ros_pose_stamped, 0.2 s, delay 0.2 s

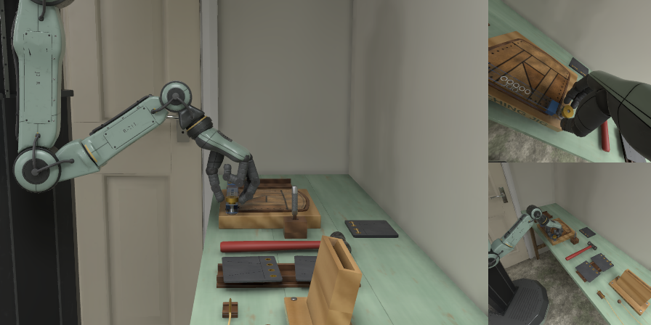R 317 306 897, 0 0 -100, 75 66 0, 33, tips 17 30 148, 31 82 150, 8 82 150, -13 51 70. Base. Camera 1331 -672 1210, -70 70 -16, 71 70 0
pose: {position: {x: 0.3169, y: 0.3065, z: 0.8966}, orientation: {x: 0.413, y: 0.911, z: -0.001, w: 0.001}}
gripper: {position: 0.0331}
thumb: {thumb_x: 0.0170, thumb_y: 0.0297, thumb_z: 0.1481}
index: {index_x: 0.0312, index_y: 0.0817, index_z: 0.1501}
middle: {middle_x: 0.0076, middle_y: 0.0822, middle_z: 0.1501}
ring: {ring_x: -0.0134, ring_y: 0.0507, ring_z: 0.0704}
base: {forward: 0.0000, left: 0.0000, turn_left: 0.000}

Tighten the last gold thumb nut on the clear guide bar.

pose: {position: {x: 0.3176, y: 0.3059, z: 0.8965}, orientation: {x: 0.310, y: 0.951, z: -0.001, w: 0.001}}
gripper: {position: 0.0333}
thumb: {thumb_x: 0.0190, thumb_y: 0.0298, thumb_z: 0.1491}
index: {index_x: 0.0310, index_y: 0.0833, index_z: 0.1501}
middle: {middle_x: 0.0085, middle_y: 0.0819, middle_z: 0.1501}
ring: {ring_x: -0.0133, ring_y: 0.0481, ring_z: 0.0795}
base: {forward: 0.0002, left: 0.0000, turn_left: 0.000}
